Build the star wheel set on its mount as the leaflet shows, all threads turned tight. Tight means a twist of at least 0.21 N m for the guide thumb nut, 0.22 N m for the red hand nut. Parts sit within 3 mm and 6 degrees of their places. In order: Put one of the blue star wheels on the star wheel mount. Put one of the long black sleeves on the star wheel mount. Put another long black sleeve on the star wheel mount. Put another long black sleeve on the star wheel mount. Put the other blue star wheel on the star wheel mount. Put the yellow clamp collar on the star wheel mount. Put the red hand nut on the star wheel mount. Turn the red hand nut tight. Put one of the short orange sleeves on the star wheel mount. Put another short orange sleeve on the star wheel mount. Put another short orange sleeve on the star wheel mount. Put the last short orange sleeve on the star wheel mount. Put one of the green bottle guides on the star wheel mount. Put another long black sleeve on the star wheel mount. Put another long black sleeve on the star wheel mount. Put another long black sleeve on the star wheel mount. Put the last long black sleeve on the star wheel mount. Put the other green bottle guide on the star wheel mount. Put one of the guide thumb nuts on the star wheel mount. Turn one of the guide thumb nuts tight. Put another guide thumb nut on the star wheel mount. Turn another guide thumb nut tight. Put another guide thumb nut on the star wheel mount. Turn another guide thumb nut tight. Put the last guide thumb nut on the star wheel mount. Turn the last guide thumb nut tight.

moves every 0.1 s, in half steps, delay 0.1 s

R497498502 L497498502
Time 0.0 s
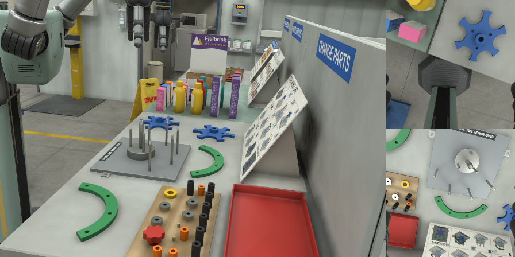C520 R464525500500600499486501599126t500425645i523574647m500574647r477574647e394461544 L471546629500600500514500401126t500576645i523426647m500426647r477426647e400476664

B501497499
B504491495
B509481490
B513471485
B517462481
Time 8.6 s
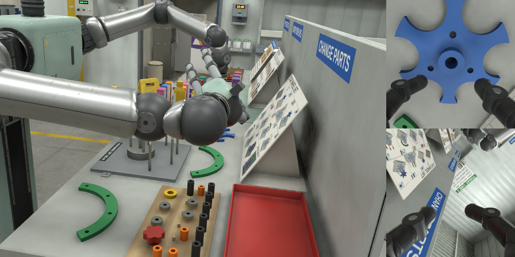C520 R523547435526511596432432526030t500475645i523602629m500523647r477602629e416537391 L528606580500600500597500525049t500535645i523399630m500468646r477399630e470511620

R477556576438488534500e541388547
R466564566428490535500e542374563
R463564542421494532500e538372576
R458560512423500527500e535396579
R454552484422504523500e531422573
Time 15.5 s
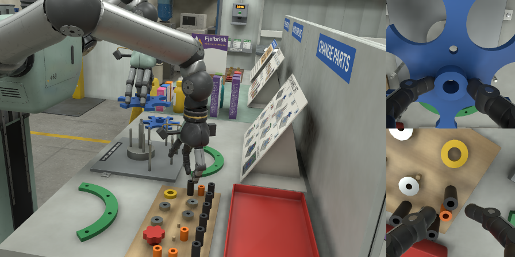C520 R506605458500600500461500592030t500475645i523602629m500523647r477602629e444506424 L466570517501600500519499598031t500525644i523422645m500477646r477421645e460481589

L496502500
hold
hold
hold
hold
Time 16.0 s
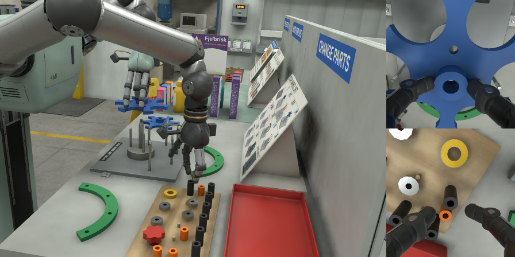C520 R506605458500600500461500592030t500475645i523602629m500523647r477602629e444506424 L465572516500600500516500599031t500525644i523422645m500477646r477421645e461482588

L498510501
L497520499
L497524499
L497524499497500499500
L496524500
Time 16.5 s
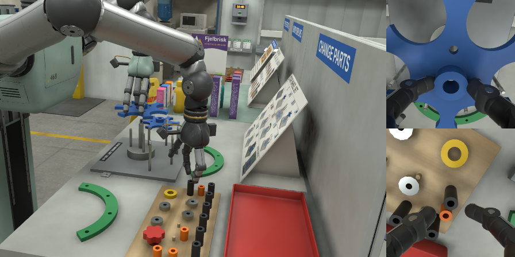C520 R506605458500600500461500592030t500475645i523602629m500523647r477602629e444506424 L465576515500600500516500599031t500525644i523422645m500477646r477421645e463484587

L496522500
L498516501
L498514501
L498518501
L498524501e506510494
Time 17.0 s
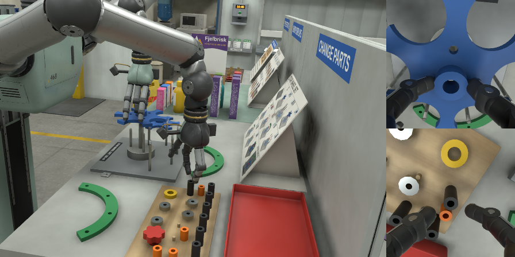C520 R506605458500600500461500592030t500475645i523602629m500523647r477602629e444506424 L465582515500600499516501599031t500525644i523422645m500477646r477421645e466488587

L498528501e507510493
L497526502
L498522504
L498520501
L498514501
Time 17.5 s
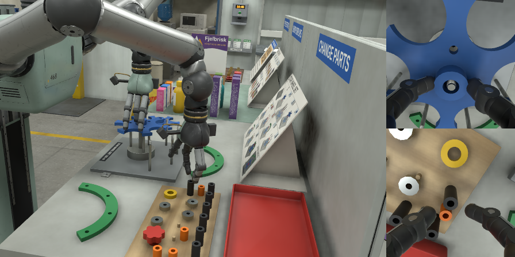C520 R506605458500600500461500592030t500475645i523602629m500523647r477602629e444506424 L465589515500600499516501599031t500525644i523422645m500477646r477421645e468491585

L498512501
L498510501
L498508501
hold
L498500501
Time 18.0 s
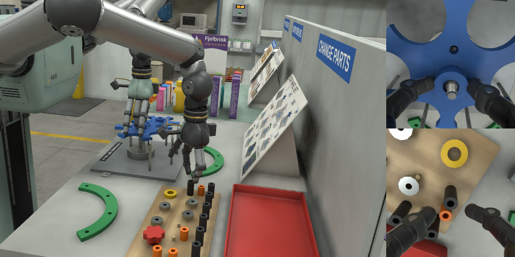C520 R506605458500600500461500592030t500475645i523602629m500523647r477602629e444506424 L465593515500600499516501599031t500525644i523422645m500477646r477421645e469493584

hold
hold
L498508501
L497520502
L497532502
L498542501
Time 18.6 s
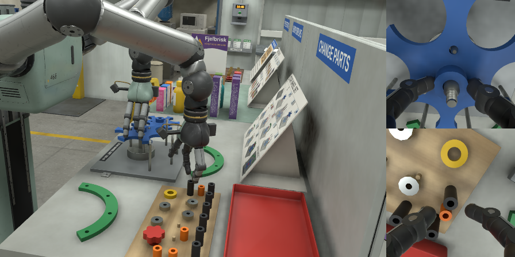C520 R506605458500600500461500592030t500475645i523602629m500523647r477602629e444506424 L465596515500600499516501599031t500525644i523422645m500477646r477421645e470494584

L498544501
L498542501
L498532501e506514491
L498518501t500490497m500514496e503508493
Lt500497499m500505499
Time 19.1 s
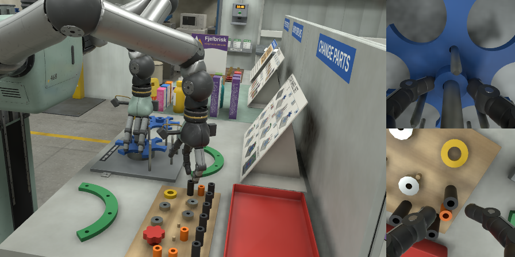C520 R506605458500600500461500592030t500475645i523602629m500523647r477602629e444506424 L465607515500600499516501599031t500525644i523422645m500477646r477421645e473501581

L498500501t500501500m500499500
hold
Lt500501500m500499500
hold
Lt500503500m500497500
Lt500504500m500496500
Lm500497500
Lt500502500i500489494m500498500r500489494
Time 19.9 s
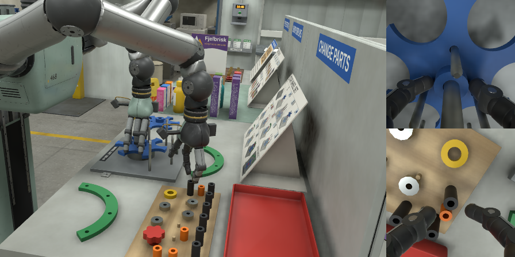C520 R506605458500600500461500592030t500475645i523602629m500523647r477602629e444506424 L465607515500600499516501599038t500529644i523422645m500473646r477421645e474501581

Li500484491r500484491
Li500484490m500499500r500484490
Li500487490r500488491
Li500491493r500491493
Li500494495m500499501r500493495
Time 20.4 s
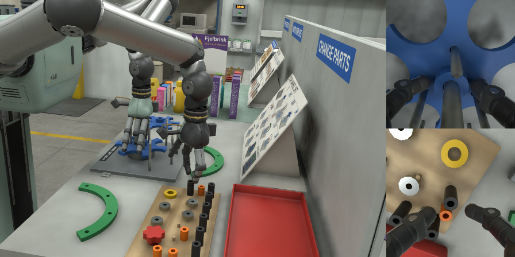C520 R506605458500600500461500592030t500475645i523602629m500523647r477602629e444506424 L465607515500600499516501599042t500531644i523404635m500471646r477405635e474501581

R498500501 L498494501
R497512499 L498470501i500498498
R496522498 L497442502
R494526499 L498420504
R497524502t500502500m500498500 L499408506t500502501m500499500e470448523
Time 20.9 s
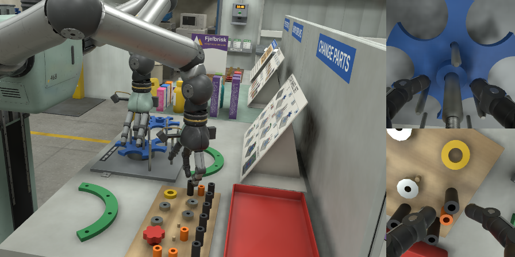C520 R506608458500600500461500592030t500475645i523602629m500523647r477602629e444508424 L465601515500600499516501599043t500531644i523398629m500470647r477398629e472498582

R497518502t500505500m500494500 L500412519t500503501m500498500
R498510501 L501426539500498500500t500503500
R499504503t500505500m500494500 L503458569500496500500
Rt500505500m500495500 L507492595501494502500
Rt500502500m500499499 L508516603501494502500e487516593
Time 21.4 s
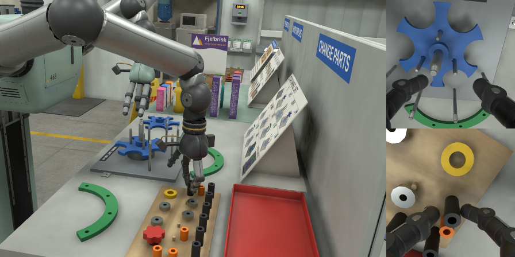C520 R505613458500600500461500592020t500480645i523602629m500517647r477602629e445510424 L465581523501600498515502599048t500534645i523398629m500468647r477398629e465488596

Rt500503499i500498501m500494498r500498501 L508524603500494500500e483520590
R497498499t500504499i500494505m500493498r500494505 L507526602502496499500e482526592
Ri500494505m500493498r500494505 L507528599502496499500e479532588
Ri500494504r500494504 L506532597500494500500e474538587
Rt500504499i500494505r500494505 L506534597501494502500
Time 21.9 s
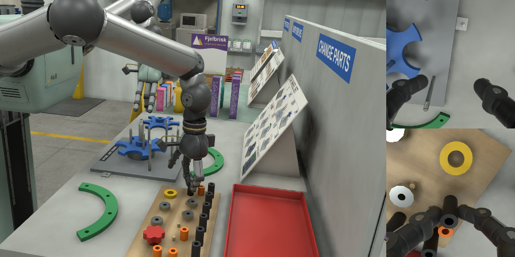C520 R506613458500600500461500592013t500483645i523598633m500514646r477598633e445510424 L468588551500600498510501599048t500534645i523398629m500468647r477398629e460494622

Ri500494504r500494504 L507534599503494501500
Ri500494504r500494504 L506536597502494499500
L507536595502494499500
Ri500497502r500497502 L506536593502496499500e451550568
L506534588500496500500e448550561
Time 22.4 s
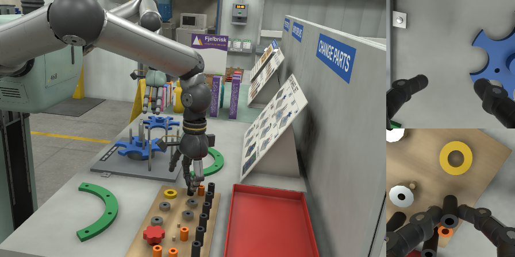C520 R506613458500600500461500592013t500483645i523589639m500514646r477589639e445510424 L470598577500600499504501600048t500534645i523398629m500468647r477398629e449508645

L505530580500494500500e452548551
L506526570
L504522559502496499500
L502518546
L501514535
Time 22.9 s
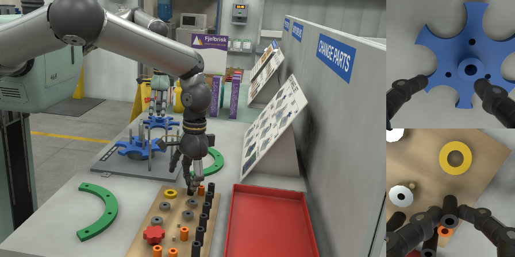C520 R506613458500600500461500592013t500483645i523587640m500514646r477587640e445510424 L472607598500600498500502600048t500534645i523398629m500468647r477398629e435521660

L500508519
hold
hold
hold
hold
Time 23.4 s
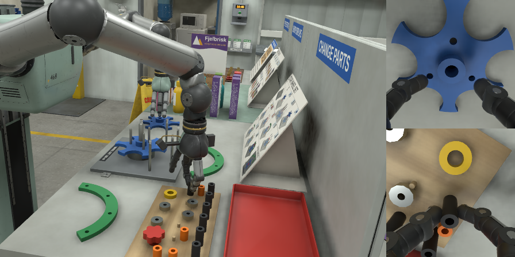C520 R506613458500600500461500592013t500483645i523587640m500514646r477587640e445510424 L472609603500600499500501600048t500534645i523398629m500468647r477398629e432525662

hold
hold
L499496498
hold
hold
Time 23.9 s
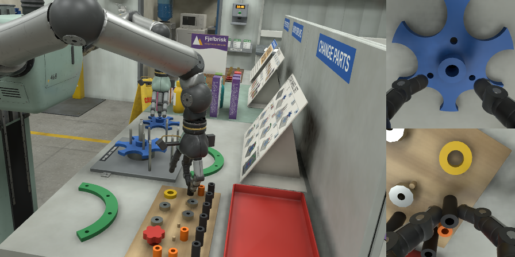C520 R506613458500600500461500592013t500483645i523587640m500514646r477587640e445510424 L472609603500600499500501600048t500534645i523398629m500468647r477398629e432524662

hold
R497474499
R495446503
R487426513
R474422526499500498500
R459424544e478454507
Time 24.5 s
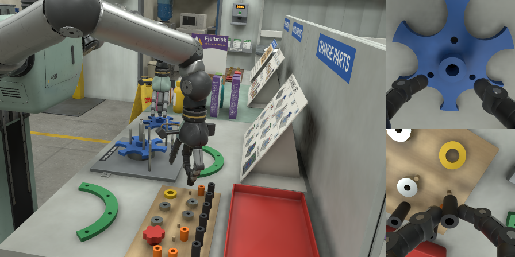C520 R505603459500600500461500592013t500483645i523587640m500514646r477587640e443505424 L472609603500600499500501600048t500534645i523398629m500468647r477398629e432524662

R447430559e479456508
R438440567500500500500e483462511
R436450571
R435458573502500499500e487464520
R433462574e485456528
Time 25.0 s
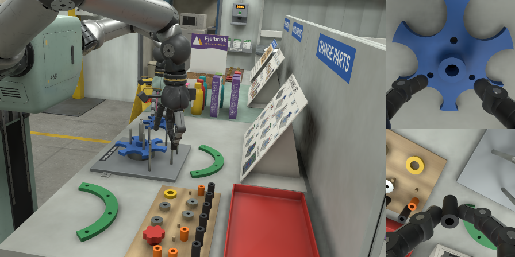C520 R491585475502600499461501592013t500483645i523587640m500514646r477587640e437494425 L472609603500600499500501600048t500534645i523398629m500468647r477398629e432524662

R430468577e490464530
R429474579502500499500
R429480579
R428484578500500500500 L498498497
R432492573500500500500
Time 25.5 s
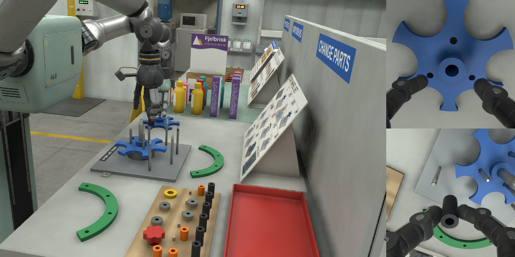C520 R472578497504600500462501592013t500483645i523587640m500514646r477587640e435486433 L472609603500600499500501600048t500534645i523398629m500468647r477398629e432524662

R437502570502500499500e513490544
R447512559
R458522545
R472530527
R486532511502500499500
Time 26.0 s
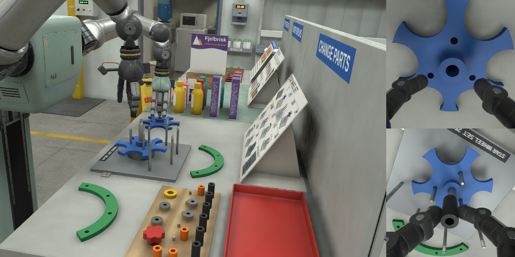C520 R457580514504600500462502592013t500483645i523587640m500514646r477587640e439484444 L472609603500600499500501600048t500534645i523398629m500468647r477398629e433524662

R494520501
hold
R497498499
R497498499
R497500499
